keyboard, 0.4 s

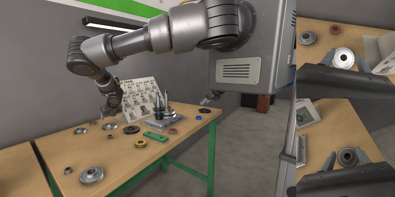R 401 287 1051, -42 71 57, 80 0 60, 62. L -260 288 854, -42 71 57, 81 0 59, 62. Base. Camera 358, -1 22 98, 100 6 0

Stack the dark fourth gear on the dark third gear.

L> d1 f33 x11
